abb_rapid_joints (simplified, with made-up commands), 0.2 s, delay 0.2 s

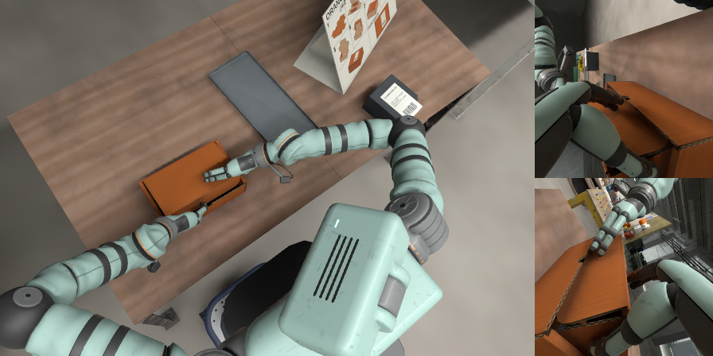R joints 41 56 -58 117 64 -26 -13, 430 -61 121, 40 31 -86, 12 91 39, 81, tips 14 -8 102, 18 89 104, 4 90 105. L joints 94 57 -122 121 -22 -13 63, 401 79 105, 53 -18 -83, 32 95 0, 81, tips 13 7 103, 18 -89 104, 3 -90 105. Torso joints 292. Base. Camera 116 181 1179, 21 -29 -93, -60 -79 12
T_ROB_R: MoveAbsJ [40.8,55.8,-57.9,116.9,64.1,-25.7,-13.5], v10, fine, tool0;
T_ROB_R: g_MoveTo 80.6;
T_ROB_R: Set_thumb [13.5,-7.7,101.9];
T_ROB_R: Set_index [17.6,88.8,104.3];
T_ROB_R: Set_middle [3.5,89.6,104.9];
T_ROB_L: MoveAbsJ [94.2,56.6,-121.6,121.1,-21.8,-12.9,63.2], v10, fine, tool0;
T_ROB_L: g_MoveTo 80.6;
T_ROB_L: Set_thumb [13.2,7.4,102.6];
T_ROB_L: Set_index [17.6,-89.0,104.3];
T_ROB_L: Set_middle [3.4,-89.6,105.0];
Set_torso [291.5];
Set_base [0.0,0.0,0.0];

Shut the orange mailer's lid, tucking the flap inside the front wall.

T_ROB_R: MoveAbsJ [40.9,55.7,-58.0,116.8,64.1,-26.0,-13.5], v10, fine, tool0;
T_ROB_R: g_MoveTo 68.4;
T_ROB_R: Set_thumb [12.6,-5.7,101.9];
T_ROB_R: Set_index [18.8,76.8,106.9];
T_ROB_R: Set_middle [3.5,89.8,104.9];
T_ROB_L: MoveAbsJ [94.2,56.6,-121.6,121.1,-21.6,-13.1,63.3], v10, fine, tool0;
T_ROB_L: Set_thumb [12.5,6.1,102.6];
T_ROB_L: Set_index [17.5,-89.7,104.0];
T_ROB_L: Set_middle [1.6,-88.4,105.1];
